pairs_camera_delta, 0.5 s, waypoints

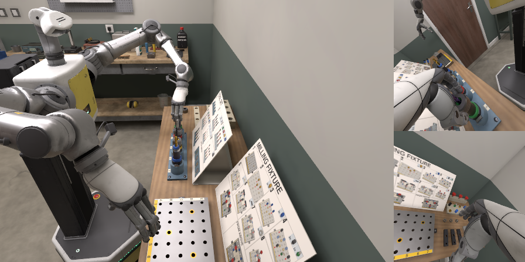R -145 191 511, -1 84 55, 86 28 -42, 104, tips 9 -10 133, 25 112 135, 7 113 135, -11 113 131. L -103 -81 1180, -2 83 56, 15 -56 82, 48, tips 13 -19 134, 25 -83 136, 7 -83 136, -12 -83 131. Base. Camera 735, 0 -84 -55

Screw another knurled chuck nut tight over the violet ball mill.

R: position x=+0 y=+1 z=-1 | L: position x=+1 y=-1 z=-2 rotation rx=-0.6 ry=-34.6 rz=-23.7 grip=+1 thumb thumb_x=+0 thumb_y=+0 thumb_z=+1 middle middle_x=+0 middle_y=+0 middle_z=+0 | base forward=+0 left=+0 turn_left=+0.0
